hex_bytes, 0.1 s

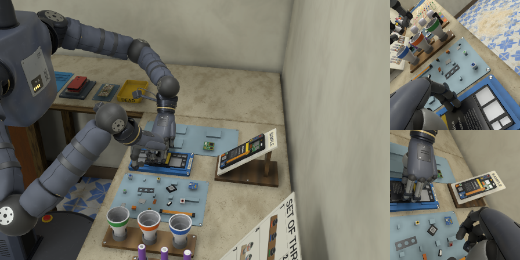R -104 700 881, 0 100 0, 79 0 61, 16, tips 17 25 106, 17 69 107, 6 44 74, -10 40 66, -21 39 59. L -93 808 1077, 0 100 -4, 12 4 99, 45, tips 15 -17 124, 23 -76 125, 7 -78 125, -10 -42 56, -22 -41 51. Base. Camera 1644, 2 55 84, 100 -3 0

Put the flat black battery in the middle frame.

800800800800800800D3A8008008008008008008008008008008008008008008008037FF8077DF7F7800AF3800800800800800800800800800800800800800800800800800800
